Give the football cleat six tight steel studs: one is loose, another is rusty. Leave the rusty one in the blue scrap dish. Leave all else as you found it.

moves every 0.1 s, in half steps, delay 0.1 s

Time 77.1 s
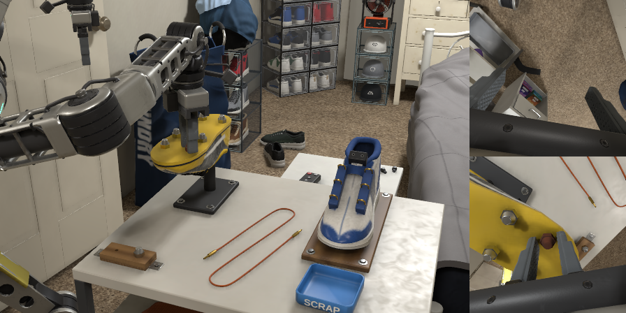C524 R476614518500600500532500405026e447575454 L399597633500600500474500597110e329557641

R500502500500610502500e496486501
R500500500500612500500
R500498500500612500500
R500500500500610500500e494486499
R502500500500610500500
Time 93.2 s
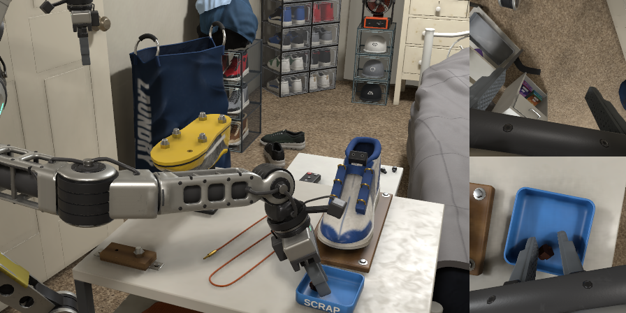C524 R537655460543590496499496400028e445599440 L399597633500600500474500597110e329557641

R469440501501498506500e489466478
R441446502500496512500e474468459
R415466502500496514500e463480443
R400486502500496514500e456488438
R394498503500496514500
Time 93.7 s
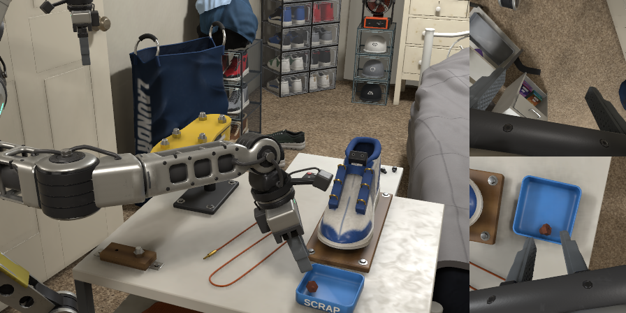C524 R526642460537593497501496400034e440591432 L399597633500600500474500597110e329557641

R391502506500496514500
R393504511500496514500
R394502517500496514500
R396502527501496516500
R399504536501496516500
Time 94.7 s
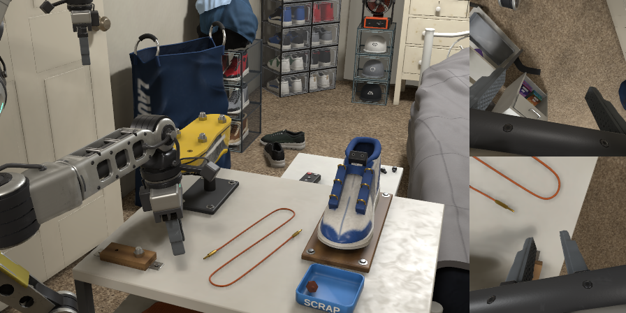C524 R471643474514599499510497400034e424591415 L399597633500600500474500597110e329557641

R432502545502496514500
R443504537502494514500
R457502529502496514500
R475500516
hold
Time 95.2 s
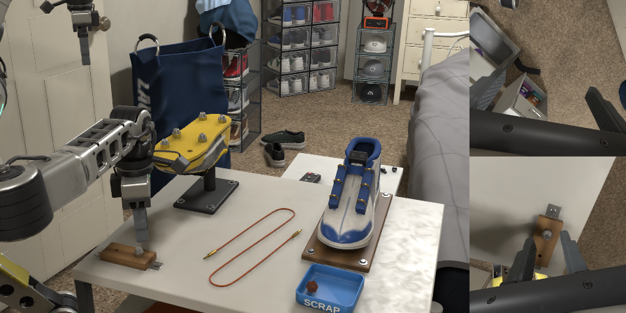C524 R454643485501600500514500401034e427590418 L399597633500600500474500597110e329558641

hold
hold
R498518498500500500496
R497536495500502500500
R497542495
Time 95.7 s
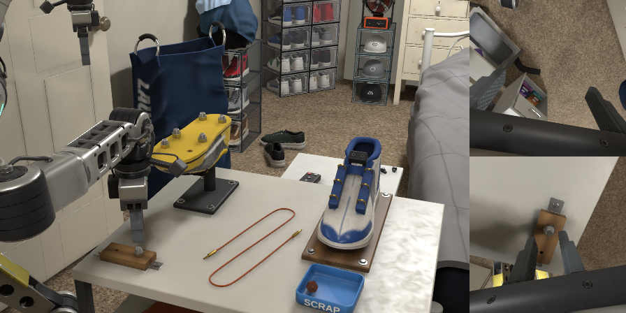C524 R453646486500600500514500401030e427590418 L399597633500600500474500597110e329558641

R498540498500504500500
R500532498
R500522500500502500500
R500512500500502500500
hold
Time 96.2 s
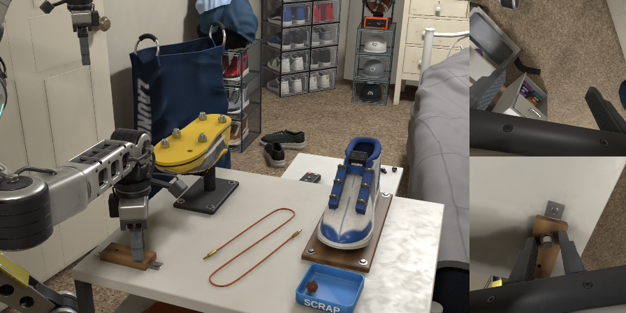C524 R453654485500600500511500401030e427594418 L399597633500600500474500597110e329558641

hold
R500500500500500500470
hold
hold
hold
hold
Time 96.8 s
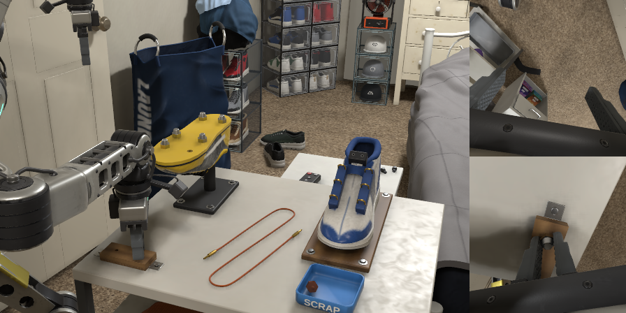C524 R453654485500600500510500401017e427594418 L399597633500600500474500597110e329558641

hold
R500472500
R500442502
R503416507
R508402512e510460514
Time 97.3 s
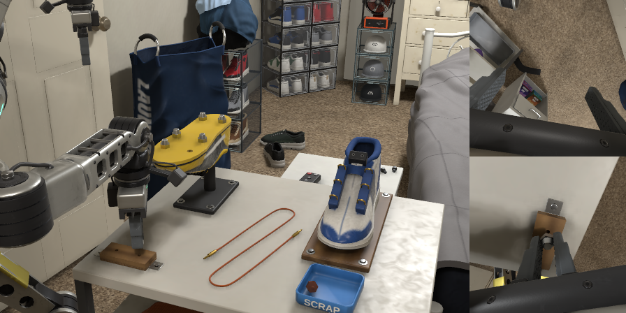C524 R453646485500600500510500401017e427592418 L399597633500600500474500597110e329558641

R512396516
R513396518
R515396521
R518396523
R521402530e523452544
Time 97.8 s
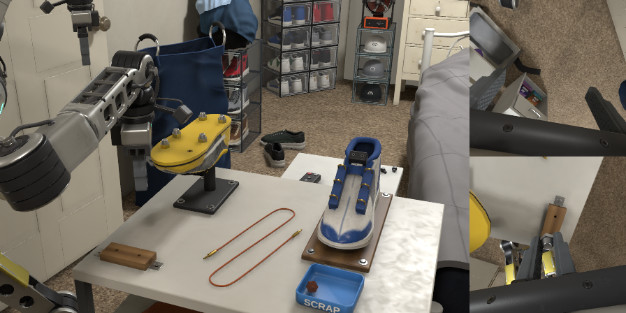C524 R456617490500600500511500401017e431582424 L399597633500600500474500597110e329557641

R526410539e519438554
R539432557e521438566
R551458571e530454578
R556492578e536478579
R553520574e535496573
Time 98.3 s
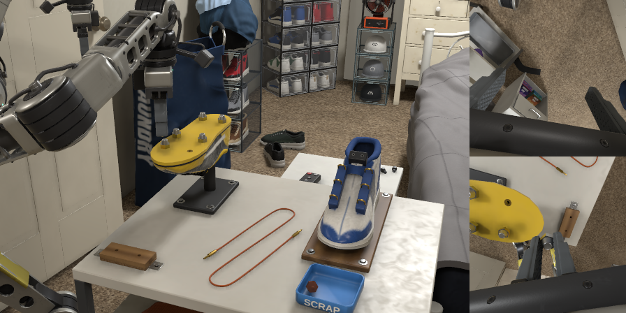C524 R466599505499600500511500401017e438567440 L399597633500600500474500597110e329557641

R544536562e527508557
R537538549
R521540530
R510538514
R504524503
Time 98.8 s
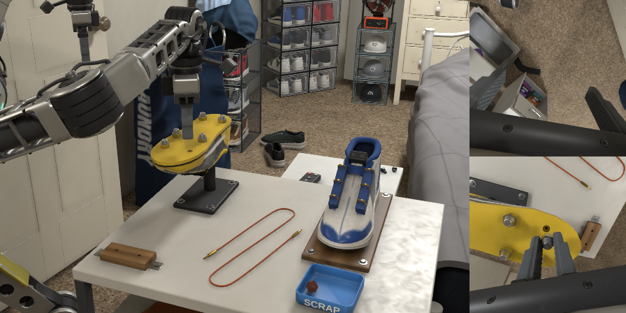C524 R475607518500600500511500401017e445569455 L399597633500600500474500597110e329557641

hold
hold
hold
R500510500
R500520500
R500522500
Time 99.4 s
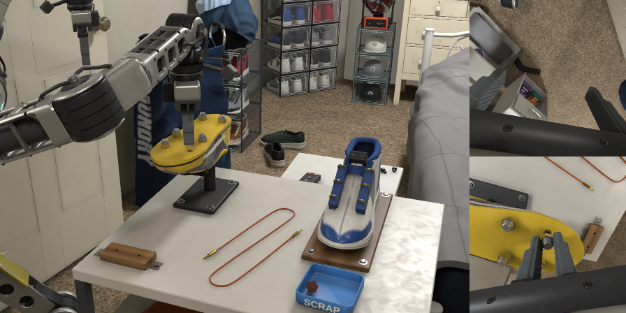C524 R476611518500600500511500401017e445570454 L399597633500600500474500597110e329557641

R500516500
R500508500
hold
hold
R498504500500540500500e496492499
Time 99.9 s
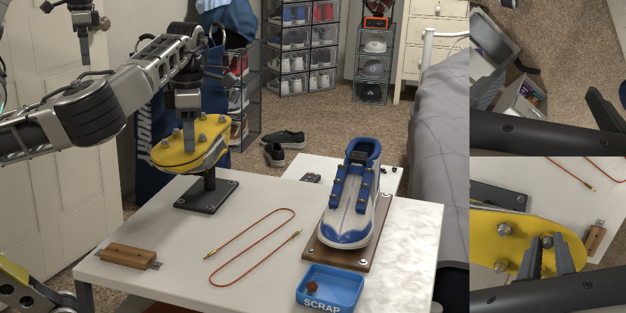C524 R476614518500600500510500401017e446572454 L399597633500600500474500597110e329557641

R498504500500582500500
R498504500500602500500
R498504500500608500500e494486499
R498502500500612500500
R498502500502612500500e494484499
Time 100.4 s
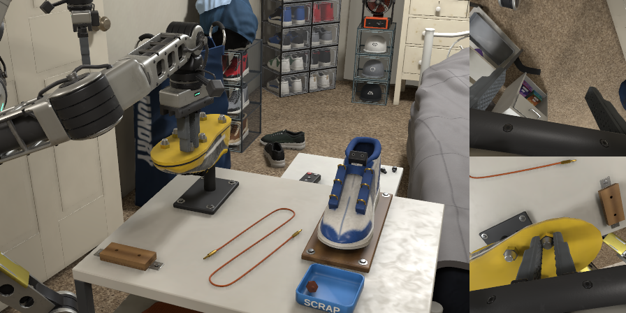C524 R476614518501600500436500423017e445569454 L399597633500600500474500597110e329557641

R498502500502612500500
R498502500500612502500e492482501
R498502500500612502500
R498502500500612502500
R496502497500612502500e491482503
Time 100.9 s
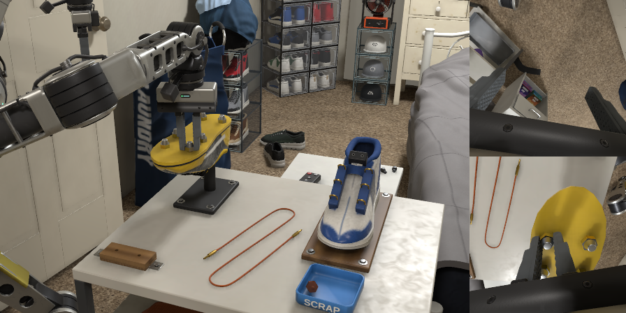C524 R476614518501600500401501517017e443565454 L399597633500600500474500597110e329557641

R496502499500612500500
R496502499500612502500e489480504
R496502499502612502500
R496502499500612500500
R496502499500610502500e489478506
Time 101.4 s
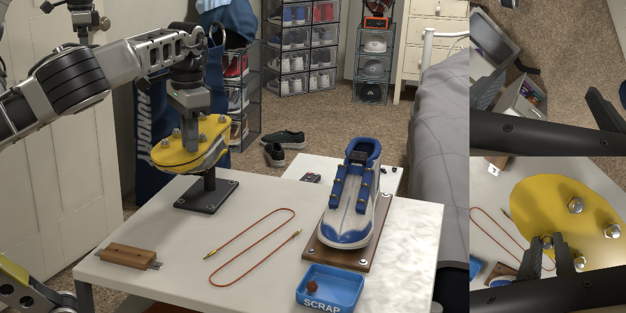C524 R476614518501600500466500594017e441560455 L399597633500600500474500597110e329557641

R496502499502610502500
R496502499500612500500
R496502499500612500500e486478510
R496502499500610500500
R496502501500610500500e495492503
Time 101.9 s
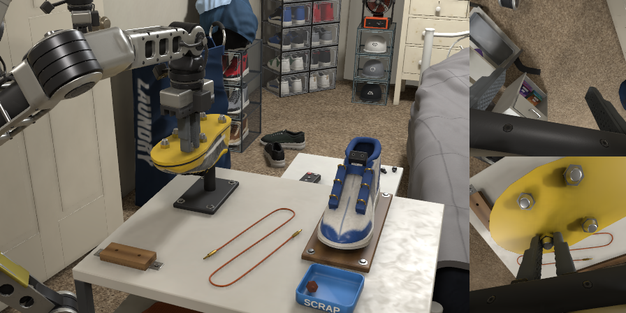C524 R476614518500600500556500583017e438555457 L399597633500600500474500597110e329557641

R496502501502610500500e502502498
R496502501502606500500
R496502501502594500500
R496502501500556502500
R498502502500520502500
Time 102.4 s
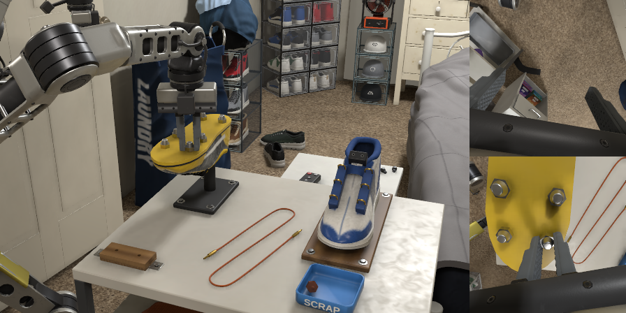C524 R476614518500600500600500495017e436553458 L399597633500600500474500597110e329557641

hold
hold
R498502502500498500510
R498502502500498500509
R500500500500494500500
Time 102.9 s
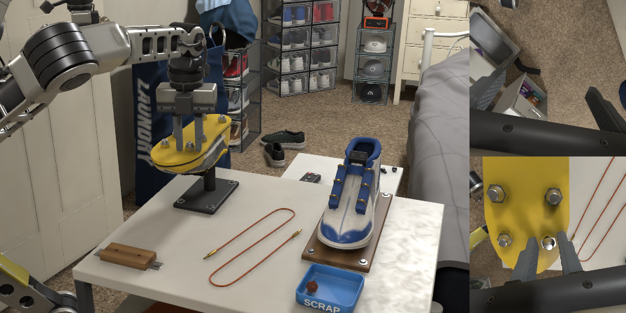C524 R476614518500600500600500491027e436552458 L399597633500600500474500597110e329557641

R500498500500464500500
R500500500500430500500
R500500500500408502500
R500500500500396502500
R500500500500390500500e510520491
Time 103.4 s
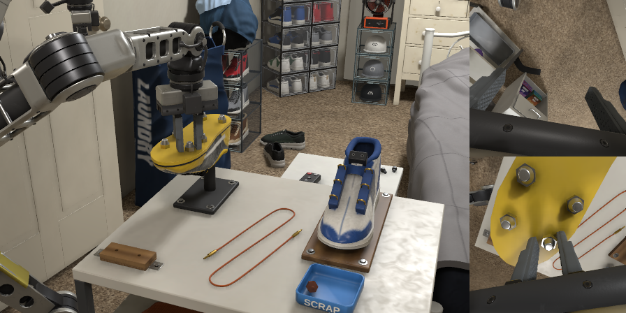C524 R476614518500600500590500545026e438556457 L399597633500600500474500597110e329557641

R500500498500388500500
R500500500500388500500e509518493
R502500500500390500500
R500500500500390500500
R500500500500388500500e509516497
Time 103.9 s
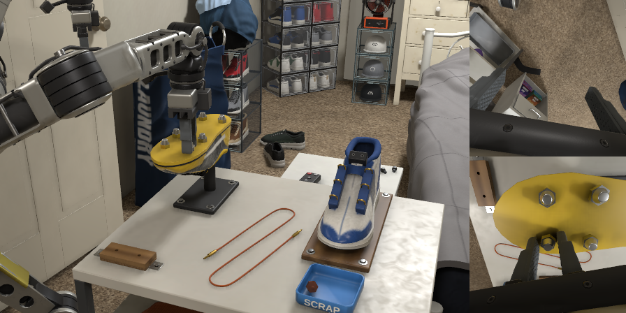C524 R476614518500600500507500600026e441561455 L399597633500600500474500597110e329557641

R500500500500388500500
R500500500500390500500
R500500500500390500500e506514499
R500500500498388500500
R500500500500388500500
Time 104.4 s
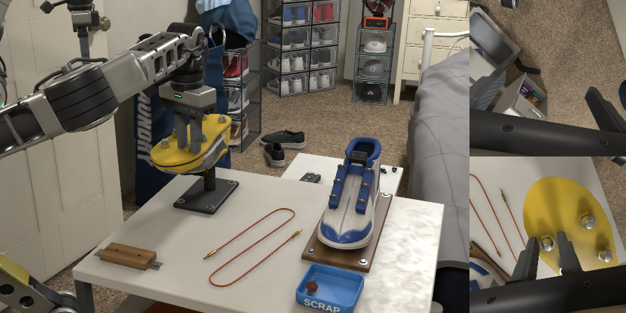C524 R476614518500600500417500556026e443566454 L399597633500600500474500597110e329557641

R500502500500390500500e506512499
R502500500500390500500
R500498502500388500500
R500500500500388500500e504512501
R500502498500390498500
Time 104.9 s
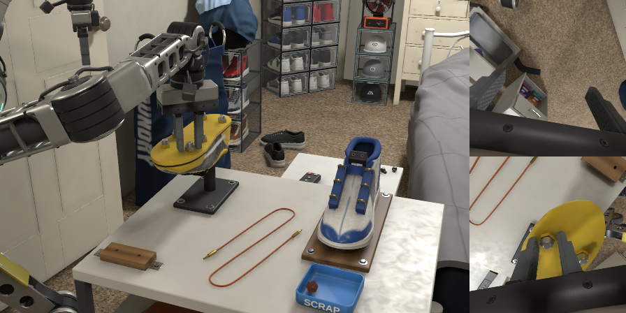C524 R476614518500600500410500456026e445570454 L399597633500600500474500597110e329557641

R500500500500390500500
R500500500500388500500e506512501
R500500502500388500500
R500500500500390500500
R500500500500400500500e502508500
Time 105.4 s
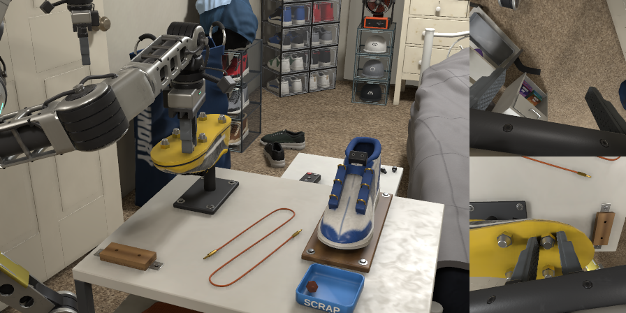C524 R476614518500600500493500400026e446574454 L399597633500600500474500597110e329557641

R500500500500416500500
R500500500500450500500
hold
hold
R500500500500500498474
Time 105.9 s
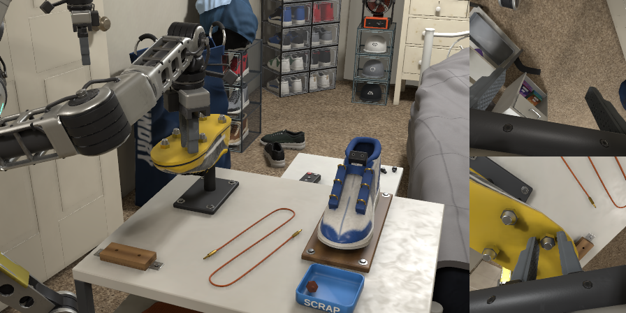C524 R476614518499600500542500409026e447576454 L399597633500600500474500597110e329557641

hold
R500498500500500500500
hold
R500498500500506500500
R500498500500536500500
R500498500500570500500e496488499
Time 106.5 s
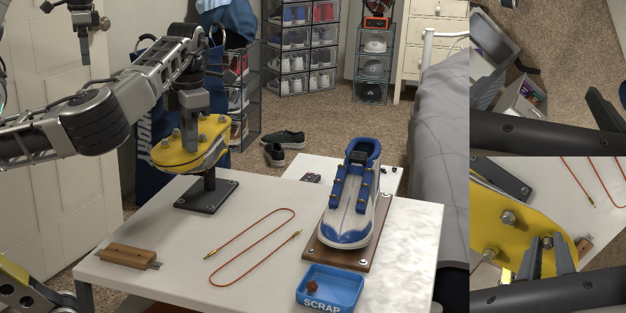C524 R476614518500600500541500409017e447576454 L399597633500600500474500597110e329557641

R500498500500592500500
R500498500500604500500
R500500500500610500500e494486499
R500500500500612500500
R500500500500612500500
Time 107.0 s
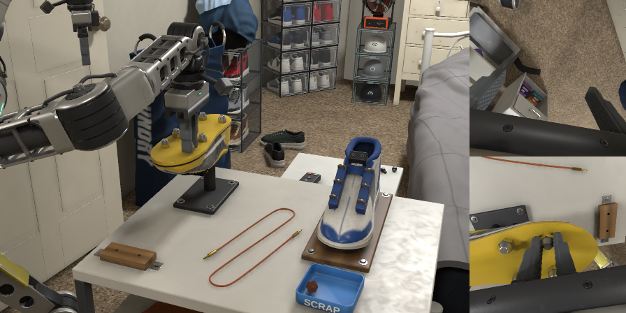C524 R476614518500600500458500409017e446573454 L399597633500600500474500597110e329557641

R500498500500612500500e494484499
R500500500500610500500
R500500500500610500500
R500500500500612500500e494484501
R498500500500612500500
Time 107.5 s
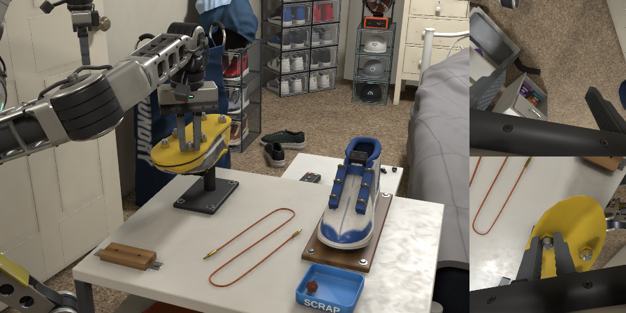C524 R476614518500600500400500490017e445570454 L399597633500600500474500597110e329557641

R498500500500612500500
R498500500500610500500e491482503
R498500500500610500500
R498500500500612500500
R498500500500612500500e491480503
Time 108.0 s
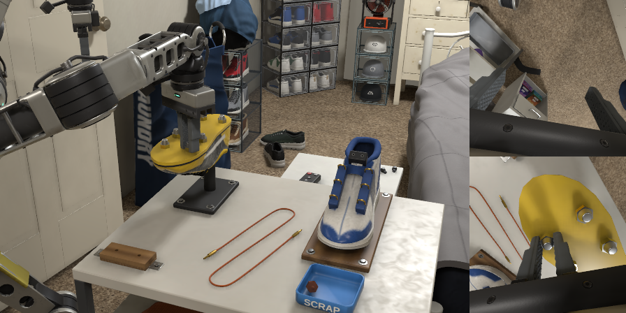C524 R476614518500600500442500581017e443565454 L399597633500600500474500597110e329557641

R498500500500610500500
R498500500500610500500
R498500500500612500500e489480506
R498500500500612500500
R498500500500610500500
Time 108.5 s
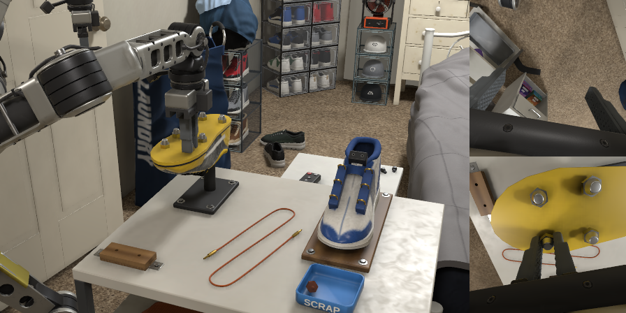C524 R476614518500600500541500591017e441560455 L399597633500600500474500597110e329557641

R498500500500610500500e488478508
R498500500500610500500
R498500500500600500500
R498500500500584500500e488480508
R498500500500550500500
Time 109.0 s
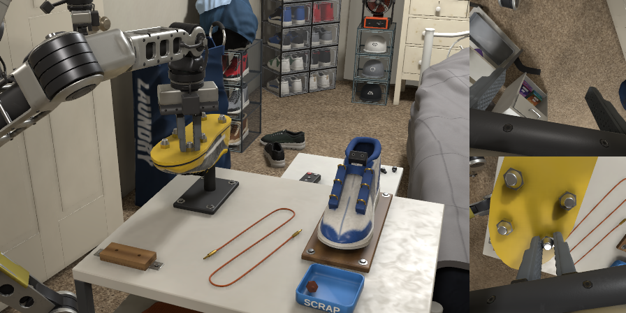C524 R476614518500600500599500514017e438555457 L399597633500600500474500597110e329557641

R498500500500518500500
hold
hold
R500500500500498500510
R500500500500498500509
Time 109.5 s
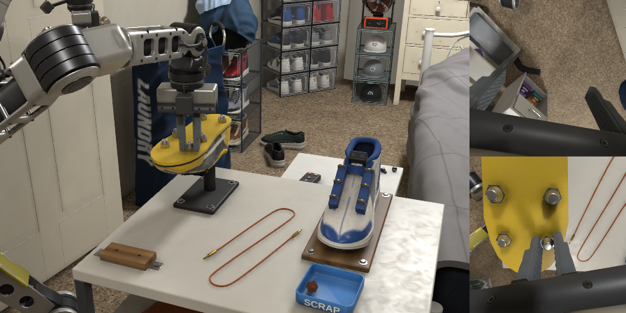C524 R476614518500600500600500490017e437553458 L399597633500600500474500597110e329557641

hold
hold
R500498500500494500500
R500498500500464500500
R500500500500432500500
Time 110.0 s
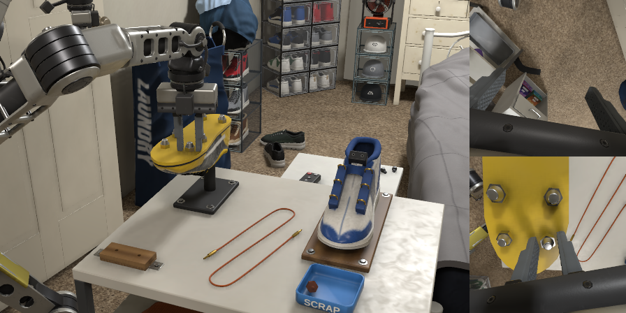C524 R476614518500600500600500493026e437553458 L399597633500600500474500597110e329557641

R500502500500408500500e510518491
R500502500500394500500
R500500500500390500500
R500500500500390500500e511518494
R500500500500388500500
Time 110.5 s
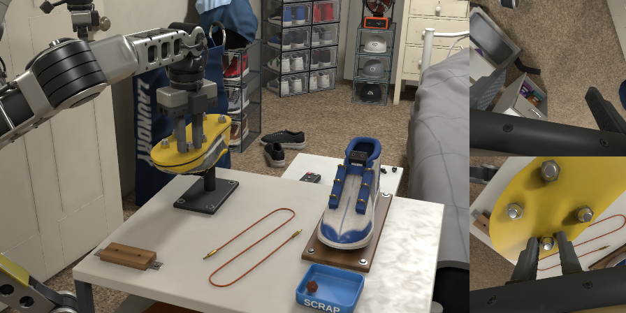C524 R476614518500600500571500570026e440559456 L399597633500600500474500597110e329558641

R500500500500388500500
R500500500500390500500e507516497
R500500500500390500500
R500500500498388500500
R500502500498388500500e508514499
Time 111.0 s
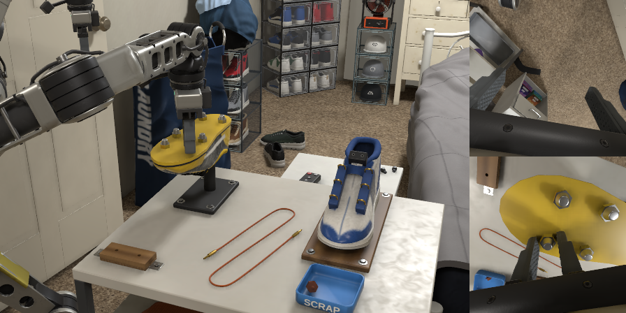C524 R476614518500600500486500599026e442564454 L399597633500600500474500597110e329558641

R500500500500390500500
R500498500500390500500
R500500500500388500500e506514499
R500500500500388500500
R500500500500390500500
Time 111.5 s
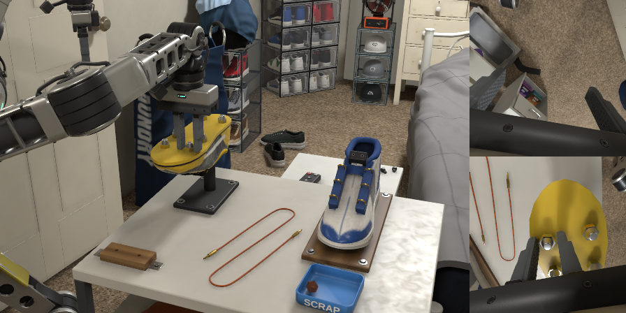C524 R476614518500600500404500527026e444568454 L399597633500600500474500597110e329557641

R500502500500390500500e504512501
R500502500500388500500
R500500500500388500500
R500500500500390500500e504508501
R500500500500390500500
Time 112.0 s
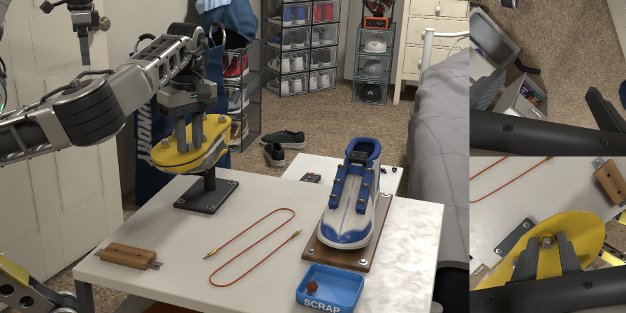C524 R476614518500600500428500430026e446572454 L399597633500600500474500597110e329558641

R500498500500388498500
R500500500500390498500e504510501
R500500500500400500500
R500500502500416500500
R500502500500450500500
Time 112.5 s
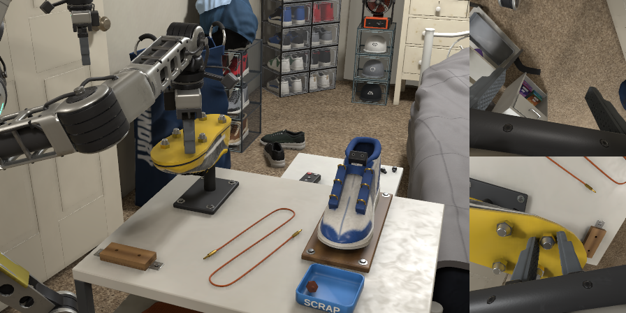C524 R476614518500600500512500401026e447575454 L399597633500600500474500597110e329557641

R500500500500482500500
hold
R500500500500500500474
hold
hold
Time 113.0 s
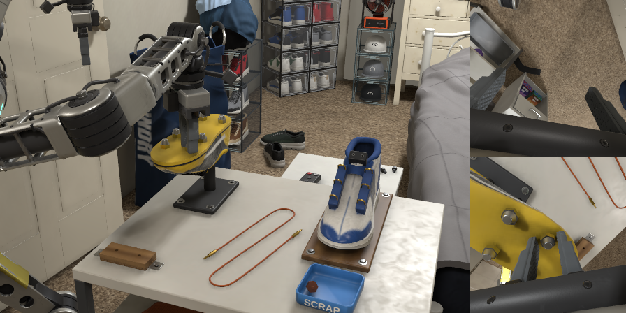C524 R476614518500600500542500409018e447576454 L399597633500600500474500597110e329557641

hold
R500500500500506500500
R500500500500536500500
R500500500500570500500e496488499
R500500500500594500500
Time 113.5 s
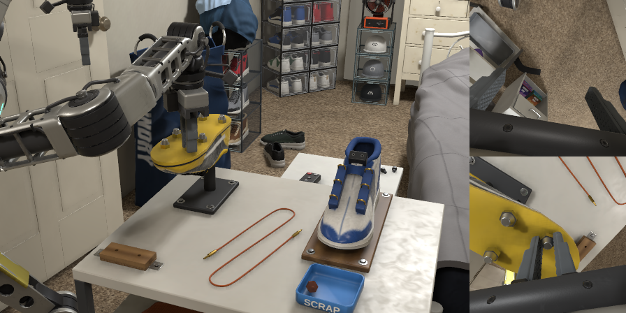C524 R476614518500600500532500405017e447576454 L399597633500600500474500597110e329557641

R500500500500604500500
R500500500500610500500e494484499
R500500500500612500500
R500500500500612500500
R500500500500610500500e496488501
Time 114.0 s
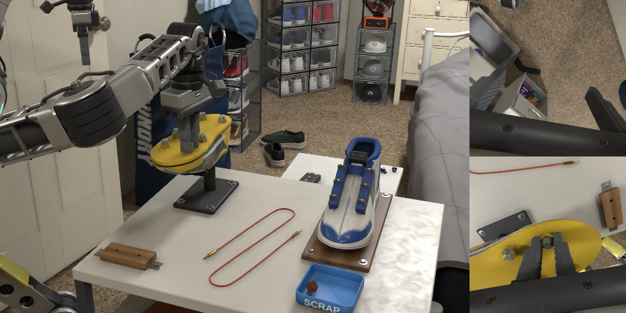C524 R476614518500600500440500420017e446572454 L399597633500600500474500597110e329557641

R500500500500610500500
R500500500500612500500e494484501
R500500500500612500500
R498500500500612500500
R498500500500610500500e492484499
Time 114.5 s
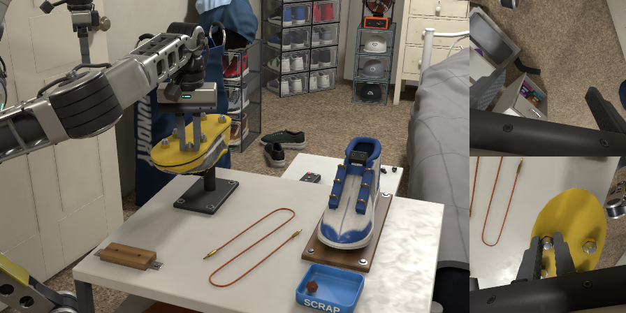C524 R476614518500600500401500511017e444569454 L399597633500600500474500597110e329557641

R498500500500610500500
R498500500500612500500e492482501
R498500500500612500500
R498500500500610500500e491482503
R498500500500610500500
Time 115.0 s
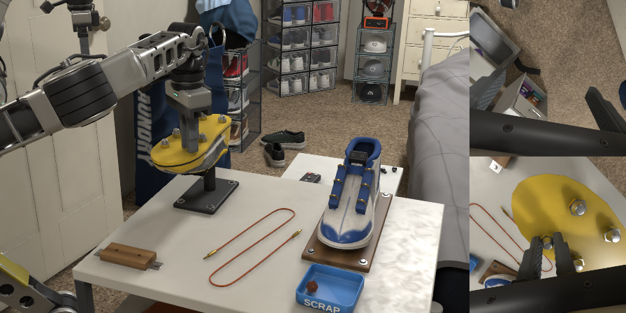C524 R476614518500600500460500592017e443564454 L399597633500600500474500597110e329557641

R498500500500612500500e489480504
R498500500500612500500
R498500500500610500500
R498500500500610500500e489478504
R498500500500612500500
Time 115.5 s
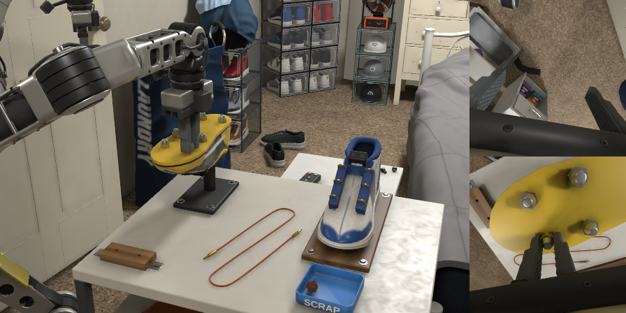C524 R476614518500600500559500581017e440560456 L399597633500600500474500597110e329557641

R498500500500610500500
R498500500500600500500e487480508
R498502500500584500500
R498500500500550500500
hold
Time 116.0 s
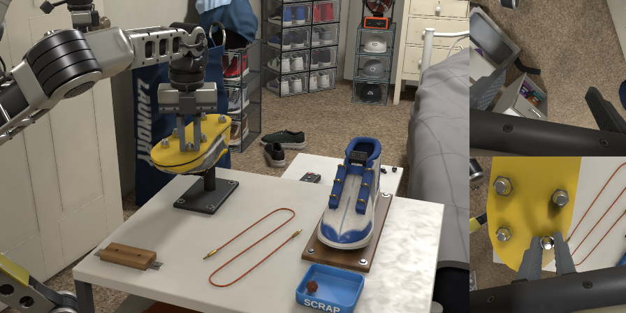C524 R476614518500600500600500499017e437554457 L399597633500600500474500597110e329558641

R500500500500502500500
hold
R500500500500500500510
R498500500500500500509
hold
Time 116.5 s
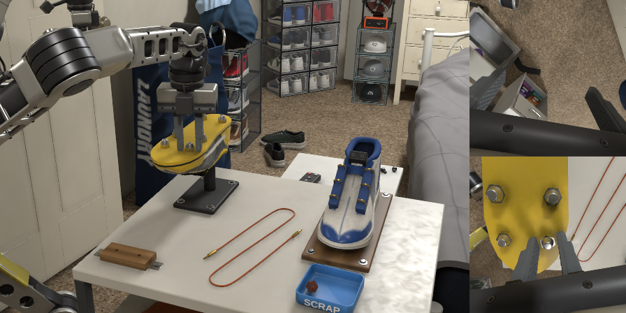C524 R476614518500600500600500491027e437554458 L399597633500600500474500597110e329557641

R500500500
R502500500500494500500
R502500500500464500500
R500500500500430500500e507510495
R500502500500406500500
